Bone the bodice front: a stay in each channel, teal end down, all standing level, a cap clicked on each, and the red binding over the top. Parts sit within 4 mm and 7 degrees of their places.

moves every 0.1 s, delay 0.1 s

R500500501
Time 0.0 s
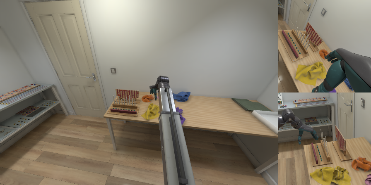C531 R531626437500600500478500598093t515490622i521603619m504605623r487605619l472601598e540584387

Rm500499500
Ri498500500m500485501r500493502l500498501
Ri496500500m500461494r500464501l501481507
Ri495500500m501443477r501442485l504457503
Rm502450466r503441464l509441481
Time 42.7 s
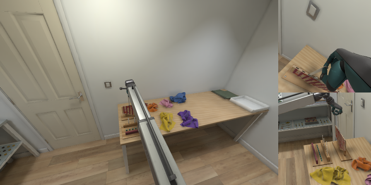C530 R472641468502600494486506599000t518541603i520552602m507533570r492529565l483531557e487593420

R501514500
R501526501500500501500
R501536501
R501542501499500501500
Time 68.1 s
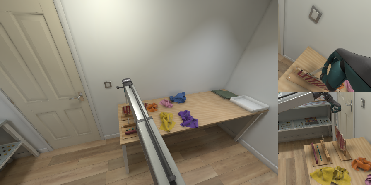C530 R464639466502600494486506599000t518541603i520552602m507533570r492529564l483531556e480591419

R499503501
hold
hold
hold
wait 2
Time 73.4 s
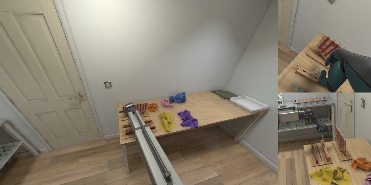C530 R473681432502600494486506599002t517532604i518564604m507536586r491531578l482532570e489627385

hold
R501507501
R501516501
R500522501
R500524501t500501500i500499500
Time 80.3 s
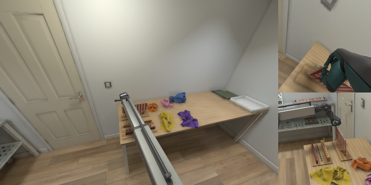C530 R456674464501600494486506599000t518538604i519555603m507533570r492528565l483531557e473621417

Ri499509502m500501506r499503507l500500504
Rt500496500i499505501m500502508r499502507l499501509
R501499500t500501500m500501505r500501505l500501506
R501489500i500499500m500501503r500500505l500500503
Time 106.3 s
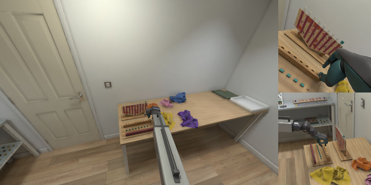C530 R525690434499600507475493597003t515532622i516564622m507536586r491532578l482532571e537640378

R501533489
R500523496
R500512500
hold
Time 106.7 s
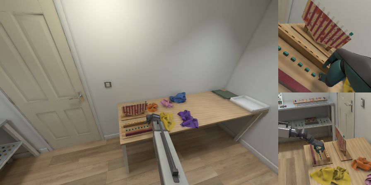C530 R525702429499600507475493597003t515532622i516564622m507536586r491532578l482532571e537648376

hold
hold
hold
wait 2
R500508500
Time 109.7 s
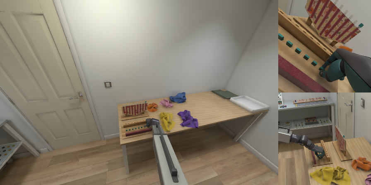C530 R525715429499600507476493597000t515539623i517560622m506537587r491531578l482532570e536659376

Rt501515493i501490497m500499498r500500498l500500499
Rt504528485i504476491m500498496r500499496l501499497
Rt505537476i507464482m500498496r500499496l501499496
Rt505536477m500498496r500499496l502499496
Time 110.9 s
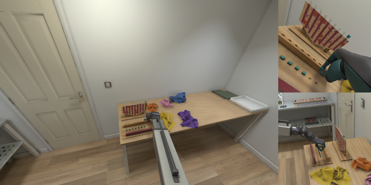C530 R524691435499600507476493597000t516542622i517559622m507536579r492528567l483530558e536639380

R493462531t501516493m500499496
R493462533t502515493m500499496r500500497
R493462533i502486495m500499496l501501500
R493462533
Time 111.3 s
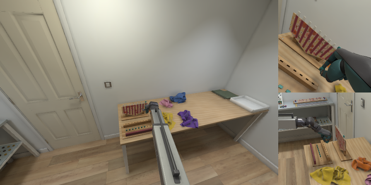C530 R521674449499600507476493597000t515542622i517559622m506535575r492528565l483531556e533625394

R493464533t502515494i502486496m501499497r500501498
R492466535m501499497l500500501
R491469537t502514494
R491480540t502515493i502487496m500499497
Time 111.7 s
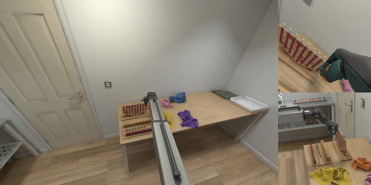C530 R517659464499600506476493597000t515541622i517558621m507534572r492529564l483531556e530612410

R490492542m500499498
R493504532
R496512517
R499511506
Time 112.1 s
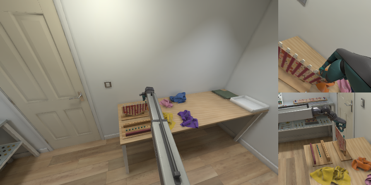C530 R514658477499600506476494597000t515541622i517558621m507533571r492529564l483531556e527610422

hold
R501501500
hold
hold
hold
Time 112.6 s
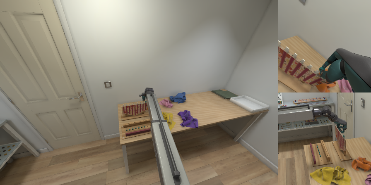C530 R514660478499600507476493597000t515541622i517558621m507533570r492529564l483531556e527613423

hold
R499504501500506500500t503516493i501488496
R498509501500512500500
R498510501
R499509500500503500500
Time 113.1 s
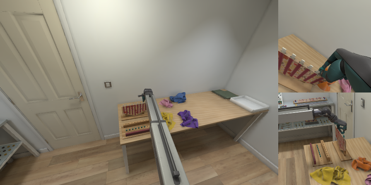C530 R513663478500600507486493599000t515541622i516558621m507533570r492529564l483531556e523616422

hold
hold
hold
hold
R500505501t504520491i503484495
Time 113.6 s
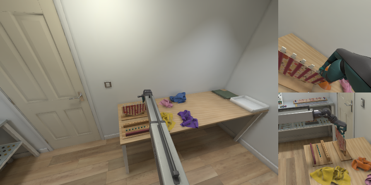C530 R513664478500600507487493599000t515541622i516558621m507533570r492529564l483531556e523617422

R500509501t506530483i505473488m500500501r499501500l501500502
R501510500t507536478i507467483
R501510500t507538477i507465481m500499500r500500499l501500501
hold
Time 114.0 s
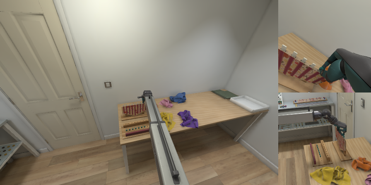C530 R513667478500600508487492599000t515543622i516557621m507533571r492529565l483531557e523619422

R500508501
hold
hold
R500503501500500500500t504519491i504481493m500500499
R501499500t501500500i500499500m500500499r500500501l500500501
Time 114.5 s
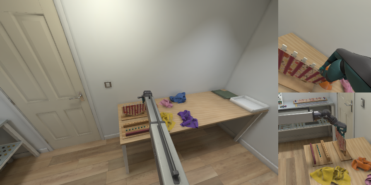C530 R513667478500600508487492599000t515543622i520558622m507533571r492529565l483531557e523619423

R500499500t499500500i496501500m500500501r500500501l500500501
Rt498499500m500500501r500500499l501500500
Ri498500500r500500499l500500499
Rt500500499i499501500
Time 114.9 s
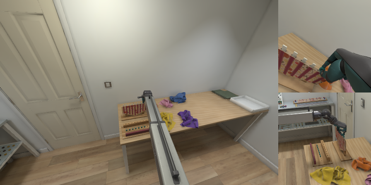C530 R513666477500600508487492599000t514540622i516560622m507533571r493529565l483531557e523618422

Rt501496499i499504500r500500501l500500501
R501498500t501489499i498508501m500502504r499500503l500500502
R501489498t501486500i499510501m499502511r499499506l500500507
R501481493500499500500t500496500i500501500m499501507r499502509l500501510
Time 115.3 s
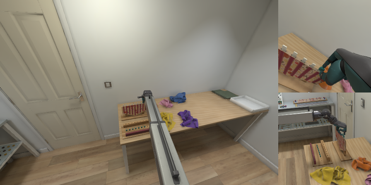C530 R513664477500600508487492599005t515531621i515568623m507534576r492529568l483531559e523617421

R503483477500496500500m499501509r500502507l500500506
R505491461500492500500i500495500m500501506r500502505
R505504453500492500500t500501501i500497500r500501503l500501502
R504516454499495500500m500501502l500501505
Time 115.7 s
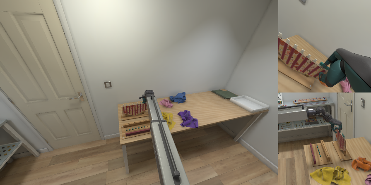C530 R515661462499600508478492597003t515532622i515564623m506535585r492531576l483531566e527614407

R503527459499497500500m500501501
R502534464r500500501
R502537466
R502538467
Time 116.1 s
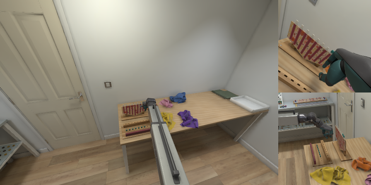C530 R516674445499600508476492597003t515532622i516564622m506536586r492531578l482532570e529626390

R502538466
R502537467
R501539473
R501540480
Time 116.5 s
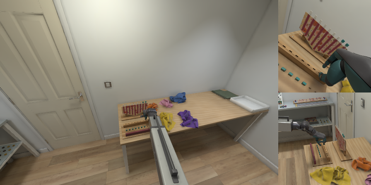C530 R516692431499600508476492597003t515532622i516564622m506536586r492531579l482532570e529640376

R501533489
R501523496
R500512500
hold
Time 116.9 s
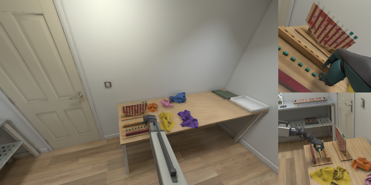C530 R517702428499600508476492597003t515532622i516564622m506536586r492531579l482532570e530648374

hold
hold
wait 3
R501507500
R501515500
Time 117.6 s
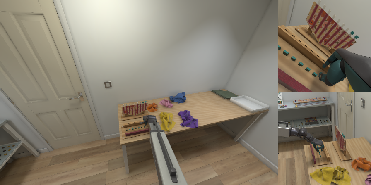C530 R517703428499600507476493597003t515532622i516564622m506536586r492531579l482532570e530648374

R501522501
R500524501t500503500i500498500
R500520500t501506499i501495499
R501514500
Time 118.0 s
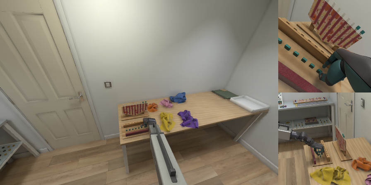C530 R517713427499600507476493597000t515534622i516561622m506536586r492531579l482532570e530657374

R501507499t500505500
R501502498i499504501
Rt500503500i499509501
Rt500505500
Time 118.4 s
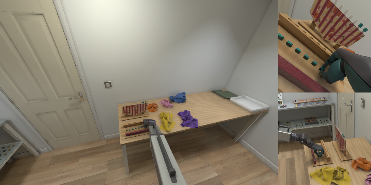C530 R517715427499600507476493597000t515539622i516563622m506537586r492531579l482532570e530659373

R500500501
Rt500501499i500497500
Rt500504498i501493499m500498497r500499497l500500499
Rt499504499i500496499m500499500r500500499l500501501
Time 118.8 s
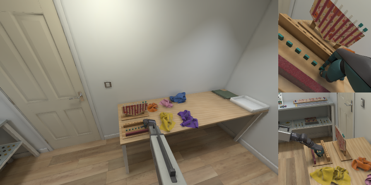C530 R517715427499600507476493597000t516541622i516564622m506537586r492531578l482532569e530659373

Ri500496499
Ri500501500
Ri500503501
Rt500500499
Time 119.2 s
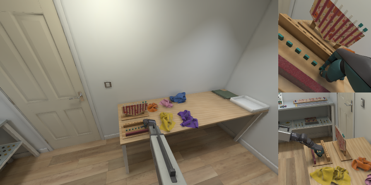C530 R517715427499600507476493597000t516541623i516563622m506537587r492531578l482532570e530659374

Ri500501500
Ri500497499l500500501
Rt499500500i500498500
Ri499501500
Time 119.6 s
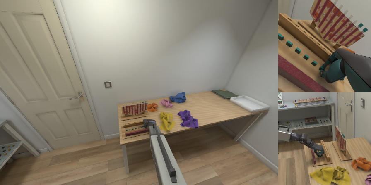C530 R517715427499600507476493597000t516540622i516563622m506536586r492531578l482532570e530659373

Rt499500500
Ri500498500
Ri501496499
Ri501495499
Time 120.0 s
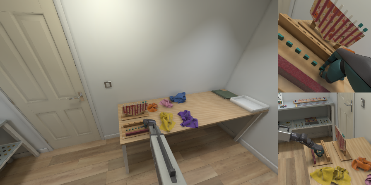C530 R517715427499600507476493597000t515539622i516562622m506536587r492531578l482532570e530659373

hold
Ri499504501
Rt501513494i500495499m500499498r500499498l501500499
Rt503527486i503480493m500498496r500499496l501499496
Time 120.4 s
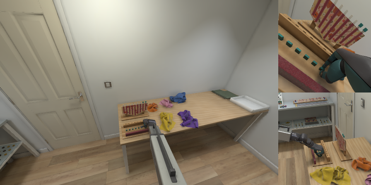C530 R517715427499600507476493597000t515539622i516562622m506536587r492531578l482532570e530659374

Rt506537478i507466484m500498496
R500494500t503529485i505473489m500498496r500499496l502499496
R500483500t503525488i504478492m501498496r500499496l502500496
R500471503t502522490i503481494m501498496r500499496l501500496
